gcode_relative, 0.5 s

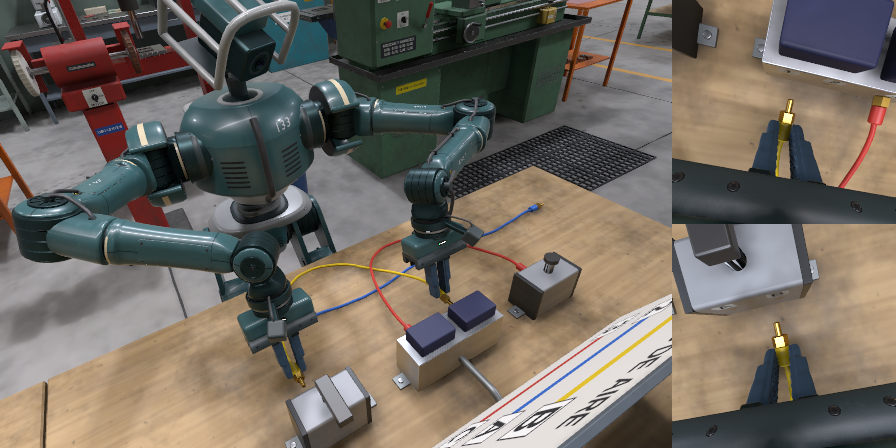R 524 -95 52, 26 3 -96, 9 -100 0, 13. L 496 212 55, 25 1 -97, 8 -100 1, 13. Base. Camera 938 -144 632, -75 28 -59, 41 91 -9

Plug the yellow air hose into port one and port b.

T1 G91 G1 X11.5 Y-4.6 Z-1.7 A0.0 B0.0 C0.0 S0.3
T2 G91 G1 X10.8 Y7.6 Z-0.2 A0.0 B0.0 C0.0 S0.0
